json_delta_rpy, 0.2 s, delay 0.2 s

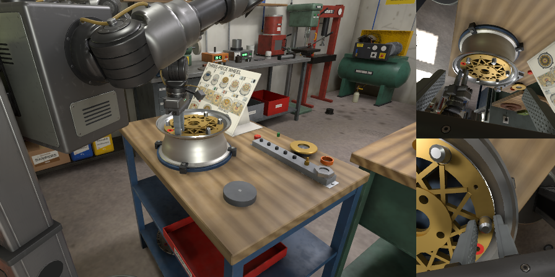R 362 -168 135, 0 0 -100, -97 -25 0, 24. L 535 110 307, -21 -60 -77, 94 -33 0, 110. Base. Camera -295 -621 477, 80 42 -43, 46 -89 -1

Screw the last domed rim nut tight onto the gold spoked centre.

{"right": {"position": {"x": 0.4, "y": 0.1, "z": 0.1}, "rotation": {"roll": 0.0, "pitch": 0.0, "yaw": 22.1}}}
